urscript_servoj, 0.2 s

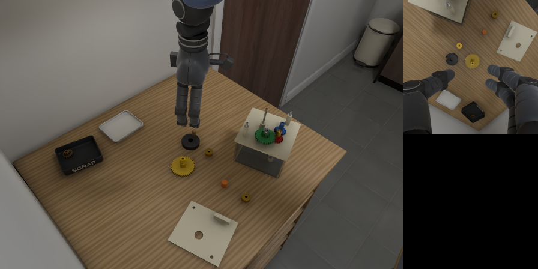R joints 131 15 -118 99 -68 37 52, 738 10 241, -1 0 -100, -49 87 0, 61, tips 0 -43 177, 15 41 178, -15 41 178. Torso joints 592. Base. Camera 386 429 754, 41 -53 -74, -77 -63 3
servoj([2.2942, 0.2646, -2.0615, 1.7303, -1.1927, 0.6458, 0.9016])
rq_move(152)
set_thumb([0.000, -0.043, 0.177])
set_index([0.015, 0.041, 0.178])
set_middle([-0.015, 0.041, 0.178])
set_torso([0.592])
set_base([0.000, 0.000, 0.0000])

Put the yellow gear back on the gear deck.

servoj([2.2589, 0.2442, -2.0714, 1.7072, -1.1640, 0.6138, 0.8582])
set_base([0.000, 0.000, 0.0003])
